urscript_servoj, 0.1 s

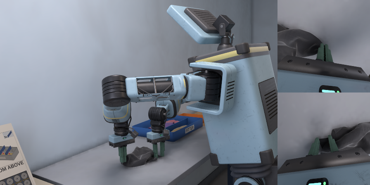R joints 86 -2 -101 88 -107 79 -69, 349 93 16, 0 0 -100, 30 95 0, 30. L joints 109 53 -123 109 -96 62 -142, 417 288 44, 0 -1 -100, 32 95 0, 2. Torso joints 497. Base. Camera -451 1272 534, 60 -78 -14, -79 -60 -5
servoj([1.4994, -0.0413, -1.7626, 1.5317, -1.8596, 1.3863, -1.2083]) # right
rq_move(186) # right
servoj([1.9000, 0.9180, -2.1455, 1.9092, -1.6760, 1.0821, -2.4710]) # left
rq_move(249) # left
set_torso([0.497])
set_base([0.000, 0.000, 0.0000])

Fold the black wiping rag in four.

servoj([1.4942, -0.0430, -1.7671, 1.5249, -1.8636, 1.3810, -1.2112]) # right
servoj([1.8998, 0.9178, -2.1454, 1.9083, -1.6756, 1.0819, -2.4721]) # left
rq_move(255) # left
set_base([0.000, 0.000, 0.0001])
